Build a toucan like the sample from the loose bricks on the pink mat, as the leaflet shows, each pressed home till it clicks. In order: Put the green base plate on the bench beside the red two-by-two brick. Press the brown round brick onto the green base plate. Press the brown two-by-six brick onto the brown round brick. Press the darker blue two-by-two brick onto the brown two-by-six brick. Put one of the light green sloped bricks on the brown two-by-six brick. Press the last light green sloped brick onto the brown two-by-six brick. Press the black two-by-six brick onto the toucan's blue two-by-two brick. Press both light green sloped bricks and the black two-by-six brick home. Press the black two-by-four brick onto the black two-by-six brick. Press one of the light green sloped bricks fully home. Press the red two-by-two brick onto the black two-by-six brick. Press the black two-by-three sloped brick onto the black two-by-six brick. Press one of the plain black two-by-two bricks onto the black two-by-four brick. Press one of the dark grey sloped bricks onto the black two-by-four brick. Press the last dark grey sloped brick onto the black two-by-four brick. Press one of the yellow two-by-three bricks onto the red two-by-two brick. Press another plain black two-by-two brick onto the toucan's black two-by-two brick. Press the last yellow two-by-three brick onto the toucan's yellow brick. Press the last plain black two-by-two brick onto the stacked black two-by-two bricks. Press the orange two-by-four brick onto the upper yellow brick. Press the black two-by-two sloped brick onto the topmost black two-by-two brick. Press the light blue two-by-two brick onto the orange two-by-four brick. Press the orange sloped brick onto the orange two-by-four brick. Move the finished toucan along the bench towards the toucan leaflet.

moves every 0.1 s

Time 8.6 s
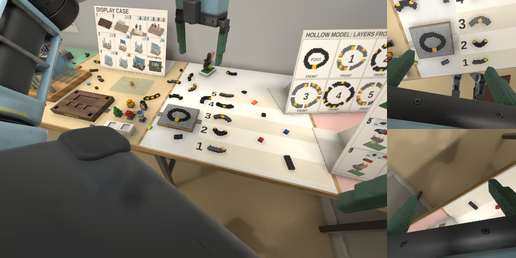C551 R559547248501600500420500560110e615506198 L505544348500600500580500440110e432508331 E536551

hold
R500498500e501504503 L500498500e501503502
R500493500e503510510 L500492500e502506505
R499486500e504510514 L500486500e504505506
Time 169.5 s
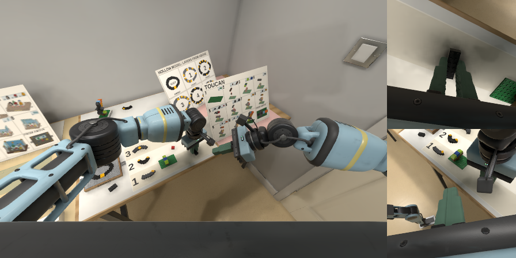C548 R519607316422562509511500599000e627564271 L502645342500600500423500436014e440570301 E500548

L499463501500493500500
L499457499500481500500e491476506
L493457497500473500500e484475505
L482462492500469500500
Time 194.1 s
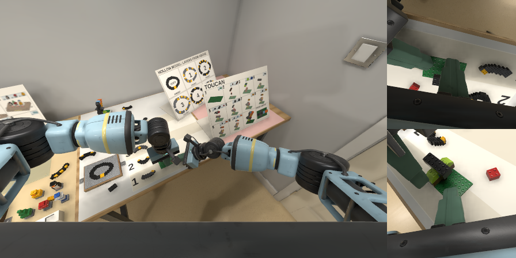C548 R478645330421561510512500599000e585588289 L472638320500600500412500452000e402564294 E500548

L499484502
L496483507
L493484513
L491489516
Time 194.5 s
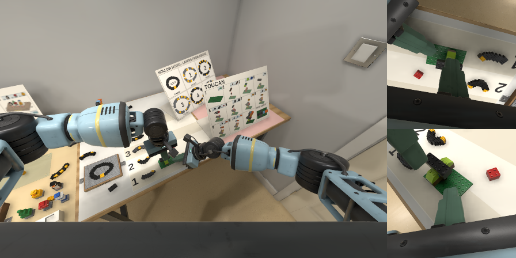C548 R478645330421561510512500599000e585588289 L470630324500600500412500452000e400560295 E500548

L491494516
L494498510
hold
hold
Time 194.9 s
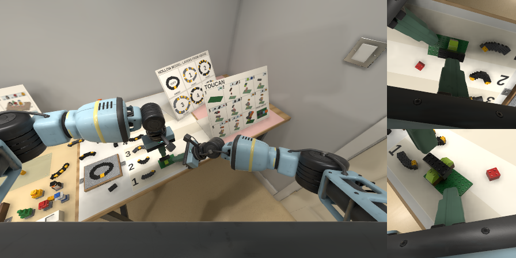C548 R478645330421561510512500599000e585588289 L468629328500600500412500452000e400559294 E500548

L500510500
L500518500
L500519499
L500514500e502503500
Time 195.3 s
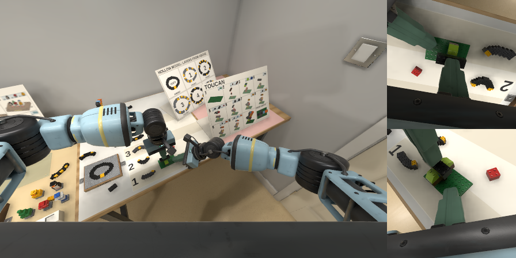C548 R478645330421561510512500599000e585588289 L468636327500600500412500452000e401562294 E500548

L500508500
hold
hold
L500504500
L499505501
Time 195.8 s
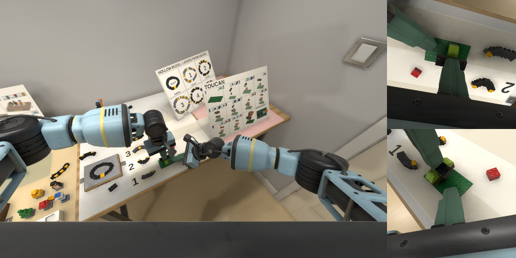C548 R478645330421561510512500599000e585588289 L468636328500600500412500452000e401562295 E500548

L499506501
hold
L499507500
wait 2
L499505500
L499504500
L499503500
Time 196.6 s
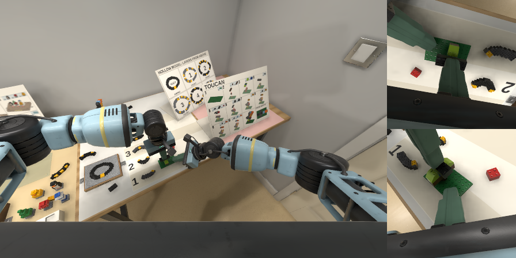C548 R478645330421561510512500599000e585588289 L468636328500600500412500452000e401562294 E500548

L499502499
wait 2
L499501500
hold
L499500501
L500499501
L500496501
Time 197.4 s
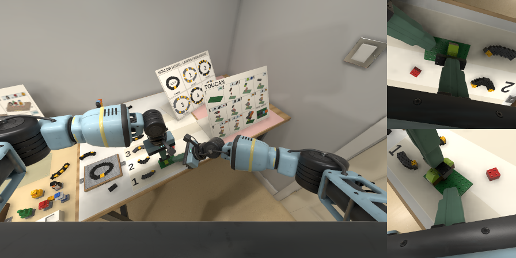C548 R478645330421561510512500599000e585588289 L468636328500600500412500452000e401562294 E500548

L500493500
L500491500
L500492501
L500496501
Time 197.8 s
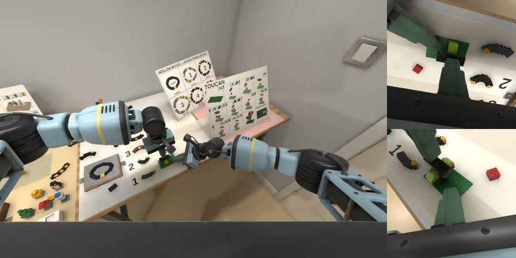C548 R478645330421561510512500599000e585588289 L468633328500600500412500452000e400560294 E500548

hold
hold
L497488499500496500500
L493477497500491500530
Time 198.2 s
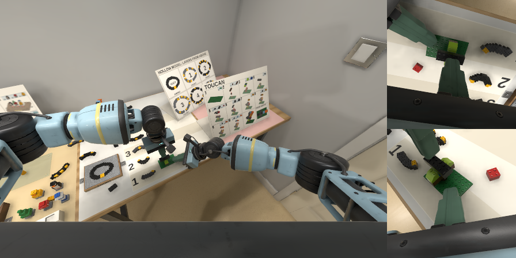C548 R478645330421561510512500599000e585588289 L467630327500600500414500450000e399559294 E500548

L484474492500481500500
L476480486500473500500
L470485482500469500500e470491481
L467491481499468500500e469492478
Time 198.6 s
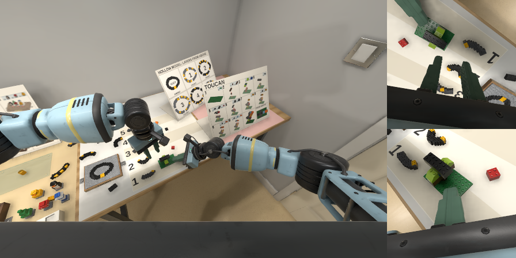C548 R478645330421561510512500599000e585588289 L458621322500600501437501423030e389555289 E500548

L466495481499468500500
L466498480499468500500
L466499480500468500500
L466500481500468500500
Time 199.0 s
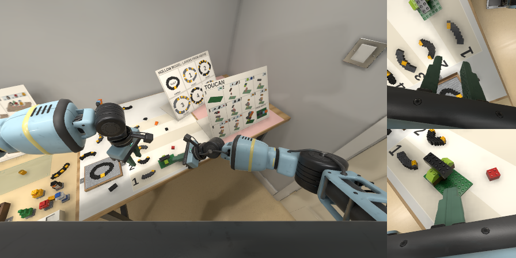C548 R478645330421561510512500599000e585588289 L443620314500600500480500402030e376554277 E500548

L466502481500468500500
L467504480499469500500
L467507480499469500500
L467510482499468501500
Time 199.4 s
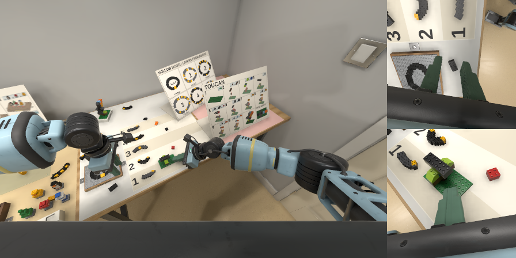C548 R478645330421561510512500599000e585588289 L429621305501600500527500404030e365554262 E500548

L470516483500468501500
L475521485500469500500e488499475
L484524490500474500500
L492522497500480500500
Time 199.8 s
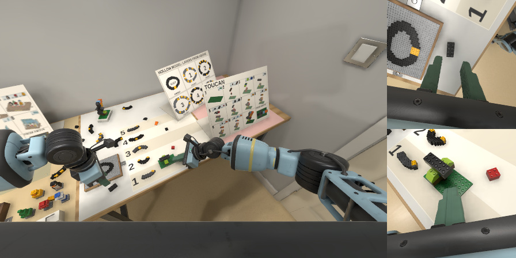C548 R478645330421561510512500599000e585588289 L418629299500600500567500425030e360554252 E500548

L497513500500489500500
hold
L500501500
hold
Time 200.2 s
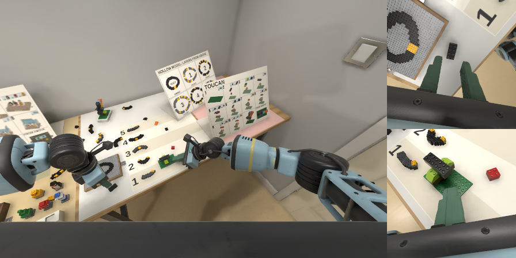C548 R478645330421561510512500599000e585588289 L417633299500600500574500432030e360555251 E500548

L500502500
L500507500
L500513500
L500516501
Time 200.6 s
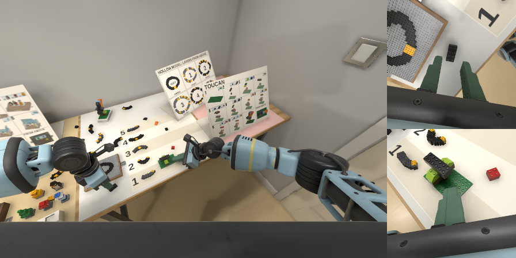C548 R478645330421561510512500599000e585588289 L417636298500600500574500432030e360556252 E500548

L500517501500499500500
L500517500
L500517500
L500517499
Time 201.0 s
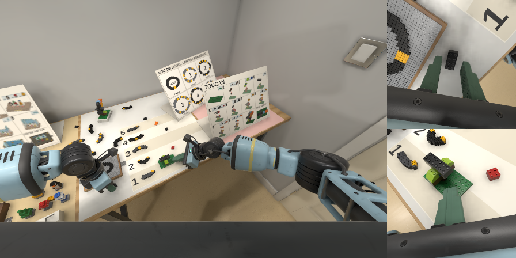C548 R478645330421561510512500599000e585588289 L417644298500600500574500433030e361559253 E500548

L500515500
L499509500
hold
L500500501
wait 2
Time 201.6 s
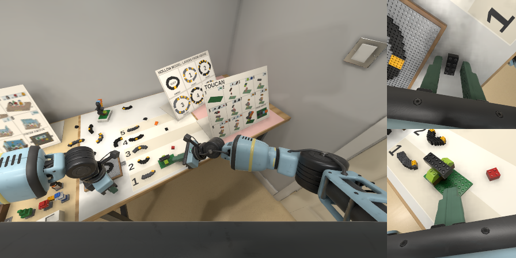C548 R478645330421561510512500599000e585588289 L417647298500600500574500433030e362560254 E500548

hold
L500500500499500500470
hold
hold
hold
